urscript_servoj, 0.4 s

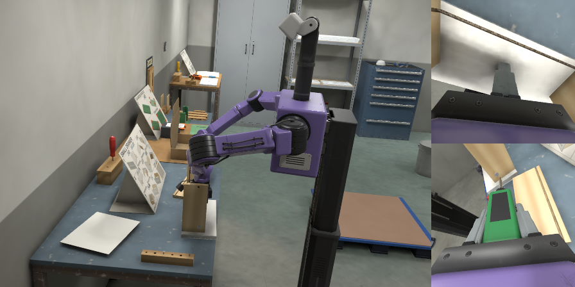R joints 77 57 59 69 143 87 -132, 455 -273 95, -18 88 -44, 94 1 -34, 46. L joints 84 26 58 104 56 69 87, 393 74 30, 0 0 -100, 38 -93 0, 0. Torso joints 826. Base. Camera 100 1570 878, 15 -93 -33, -98 -19 7
servoj([1.3370, 0.9939, 1.0322, 1.2079, 2.5018, 1.5216, -2.2980]) # right
rq_move(130) # right
servoj([1.4709, 0.4522, 1.0162, 1.8197, 0.9741, 1.2041, 1.5239]) # left
rq_move(255) # left
set_torso([0.826])
set_base([0.000, 0.000, 0.0000])

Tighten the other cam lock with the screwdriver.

servoj([1.0932, 0.8492, 1.2166, 1.0035, 2.4629, 1.6600, -2.6313]) # right
rq_move(157) # right
servoj([1.4414, 0.4361, 1.0069, 1.7866, 0.9607, 1.1834, 1.5314]) # left
rq_move(254) # left
set_torso([0.825])
set_base([0.000, 0.000, -0.0002])
